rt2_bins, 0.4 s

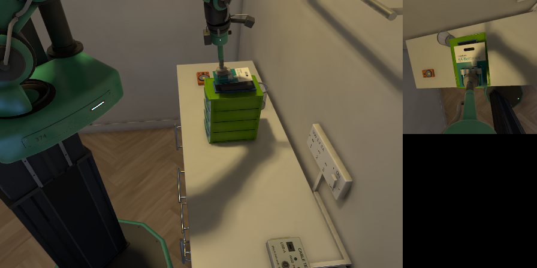R 167 563 1086, -4 21 -98, 66 -72 -19, 0. Camera 659 -143 1610, -46 56 -69, 77 63 -1

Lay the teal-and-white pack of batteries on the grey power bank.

0 123 132 123 128 129 131 255
